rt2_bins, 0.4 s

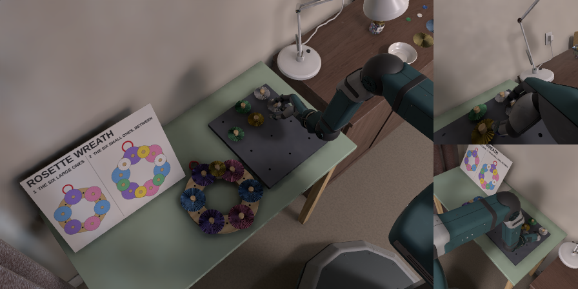R 685 21 872, 60 54 -59, 66 -75 0, 26, tips 15 18 124, 15 75 125, 6 43 74. Base. Camera 117 671 2132, 40 -28 -87, -59 -81 -1

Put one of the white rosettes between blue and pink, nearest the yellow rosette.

0 133 103 122 128 128 118 186 128 128 128 128 128 128 128 128 128 128 128 128
